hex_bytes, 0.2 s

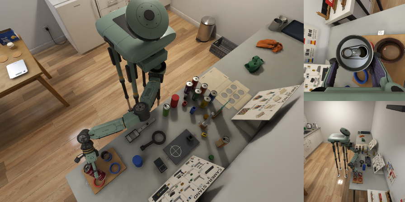R -362 1037 91, 16 66 -73, -60 66 46, 51. Base. Camera 1167, -1 87 50, 100 1 0

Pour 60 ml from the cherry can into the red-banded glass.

8308007C09167DC8BD9AE800800800
